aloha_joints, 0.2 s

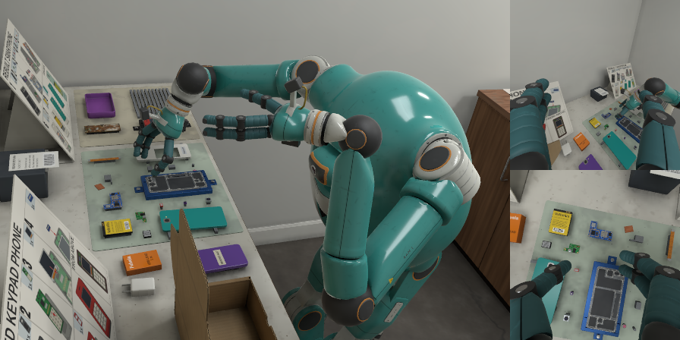R joints 61 63 -22 124 61 -103 142, 506 -253 114, 46 -1 -89, 6 -100 5, 69, tips 0 -43 143, 12 43 144, -12 43 144. L joints 70 29 9 136 -121 87 -71, 460 61 402, 63 -78 -7, -78 -63 1, 126, tips 0 75 145, 12 -74 147, -12 -74 147. Torso joints 437. Base. Camera 876 842 846, -44 -72 -54, -88 47 10
[1.228, 0.500, 0.160, 2.381, -2.113, 1.510, -1.241, 1.00, 0.000, 0.075, 0.145, 0.012, -0.074, 0.147, -0.012, -0.074, 0.147, 1.070, 1.108, -0.389, 2.170, 1.057, -1.793, 2.478, 0.54, 0.000, -0.043, 0.143, 0.012, 0.043, 0.144, -0.012, 0.043, 0.144, 0.437, 0.000, 0.000, 0.000]

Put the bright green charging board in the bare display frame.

[1.229, 0.500, 0.160, 2.381, -2.112, 1.511, -1.241, 1.00, 0.000, 0.075, 0.145, 0.012, -0.074, 0.147, -0.012, -0.074, 0.147, 1.176, 1.097, -0.484, 2.072, 1.137, -1.803, 2.533, 0.42, 0.000, -0.038, 0.136, 0.012, 0.031, 0.131, -0.012, 0.031, 0.131, 0.437, 0.000, 0.000, 0.000]
